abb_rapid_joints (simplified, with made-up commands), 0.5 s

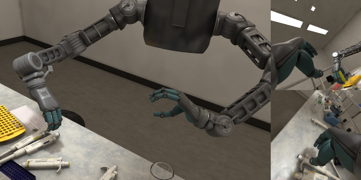R joints 40 45 -25 71 81 -78 -59, 607 -379 89, 2 -1 -100, 49 87 0, 40, tips 15 19 124, 21 74 125, 4 74 125, -12 75 122. L joints 73 35 -100 77 36 56 43, 572 -16 227, 12 -95 -29, -4 29 -96, 54, tips 15 -12 124, 21 -81 126, 4 -81 125, -12 -82 122. Torso joints 295. Base. Camera 1255 24 650, -86 -14 -48, -21 97 9
T_ROB_R: MoveAbsJ [40.3,45.4,-25.0,71.3,81.3,-78.5,-58.6], v10, fine, tool0;
T_ROB_R: g_MoveTo 39.9;
T_ROB_R: Set_thumb [14.8,19.2,124.5];
T_ROB_R: Set_index [21.0,74.3,125.2];
T_ROB_R: Set_middle [4.1,74.1,125.4];
T_ROB_R: Set_ring [-12.4,75.1,121.8];
T_ROB_L: MoveAbsJ [73.2,35.1,-100.1,77.3,36.5,55.6,42.9], v10, fine, tool0;
T_ROB_L: g_MoveTo 53.7;
T_ROB_L: Set_thumb [15.0,-12.5,124.3];
T_ROB_L: Set_index [21.0,-81.3,125.6];
T_ROB_L: Set_middle [4.1,-81.1,125.3];
T_ROB_L: Set_ring [-12.4,-81.8,121.6];
Set_torso [294.5];
Set_base [0.0,0.0,0.0];

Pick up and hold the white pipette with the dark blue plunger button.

T_ROB_R: MoveAbsJ [40.8,45.8,-25.0,72.0,81.5,-79.0,-57.8], v30, fine, tool0;
T_ROB_R: g_MoveTo 39.6;
T_ROB_R: Set_thumb [15.2,19.8,124.1];
T_ROB_R: Set_index [20.9,74.3,124.9];
T_ROB_R: Set_middle [4.1,73.8,125.3];
T_ROB_R: Set_ring [-12.4,74.9,121.7];
T_ROB_L: MoveAbsJ [74.3,35.5,-100.5,78.2,37.2,55.1,42.9], v30, fine, tool0;
T_ROB_L: g_MoveTo 54.0;
T_ROB_L: Set_thumb [14.7,-12.5,124.4];
T_ROB_L: Set_index [21.0,-81.5,125.7];
T_ROB_L: Set_middle [4.1,-80.4,124.8];
T_ROB_L: Set_ring [-12.5,-81.6,121.6];
Set_torso [274.3];
Set_base [0.1,0.1,0.0];
